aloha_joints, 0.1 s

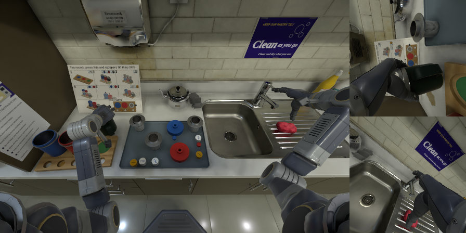R joints 42 47 3 84 30 -92 -34, 540 -484 223, 21 0 -98, 98 1 21, 96, tips -12 -11 117, 26 138 102, 4 140 113, -16 134 108, -36 121 88. L joints 21 15 -1 104 8 -62 -70, 549 369 130, 41 62 -67, -83 55 1, 82, tips 16 1 126, 21 -96 126, 4 -96 125, -12 -95 122, -27 -94 107. Torso joints 693. Base. Head 0 49. Camera 113 0 651, 66 0 -75, 0 -100 0
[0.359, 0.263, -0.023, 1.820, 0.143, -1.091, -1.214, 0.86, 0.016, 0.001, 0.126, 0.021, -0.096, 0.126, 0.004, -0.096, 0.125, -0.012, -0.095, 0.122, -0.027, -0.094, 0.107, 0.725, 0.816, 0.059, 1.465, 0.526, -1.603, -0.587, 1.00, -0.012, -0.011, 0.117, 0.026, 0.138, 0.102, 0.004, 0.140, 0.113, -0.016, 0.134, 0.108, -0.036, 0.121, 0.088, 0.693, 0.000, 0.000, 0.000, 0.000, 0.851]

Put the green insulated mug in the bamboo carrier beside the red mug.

[0.289, 0.231, -0.035, 1.868, -0.087, -1.100, -0.984, 0.70, 0.013, -0.044, 0.122, 0.020, -0.070, 0.126, 0.005, -0.081, 0.124, -0.011, -0.088, 0.122, -0.027, -0.094, 0.107, 0.726, 0.815, 0.060, 1.465, 0.527, -1.603, -0.588, 1.00, -0.012, -0.011, 0.117, 0.025, 0.139, 0.102, 0.004, 0.139, 0.114, -0.015, 0.133, 0.108, -0.036, 0.121, 0.088, 0.693, 0.000, 0.000, 0.000, 0.000, 0.850]
